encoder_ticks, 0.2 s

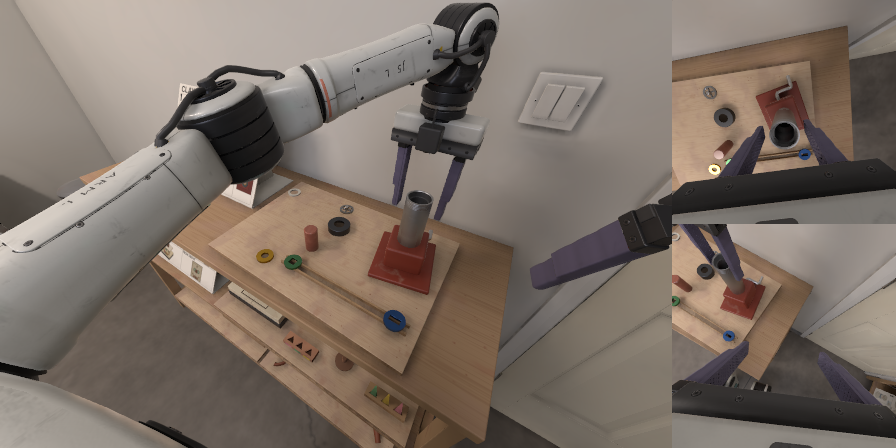R joints 101 52 -64 128 -84 104 66, 399 -189 241, 38 7 -92, 17 -98 0, 128. L joints 99 0 -79 46 -91 104 33, 568 20 176, 0 0 -100, -24 -97 0, 72. Torso joints 344. Base. Head 21 41. Camera 149 30 462, 71 27 -65, 35 -94 0
3198,2644,1323,3501,1094,3232,2794,128,3176,2046,1148,2576,1015,3232,2428,72,344,0,0,2048,2283,2513

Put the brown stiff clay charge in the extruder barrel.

3198,2644,1323,3501,1094,3232,2794,128,3227,2014,1159,2502,1028,3271,2394,72,344,0,0,2048,2283,2513
